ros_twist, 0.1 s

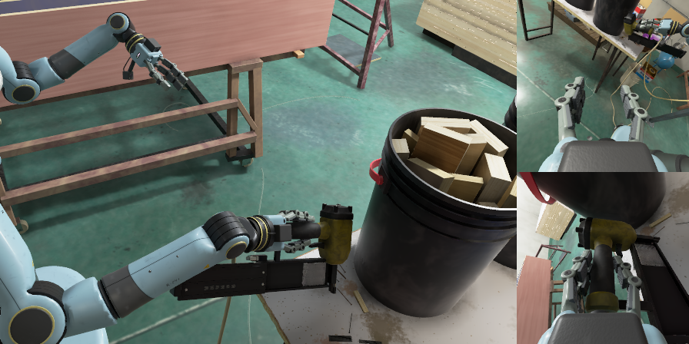R 618 -458 933, 88 8 -46, -29 -69 -67, 35. L 558 123 970, 36 -83 -43, -80 -51 32, 60. Camera 162 -917 1645, 43 62 -66, 86 -49 10

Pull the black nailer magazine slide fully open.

right_twist: {linear: {x: -0.079, y: -0.152, z: -0.043}, angular: {x: -0.37, y: 0.10, z: 0.50}}
right_gripper: {position: 0.000}
left_twist: {linear: {x: 0.000, y: 0.000, z: 0.000}, angular: {x: 0.00, y: 0.00, z: 0.00}}
left_gripper: {position: 0.060}
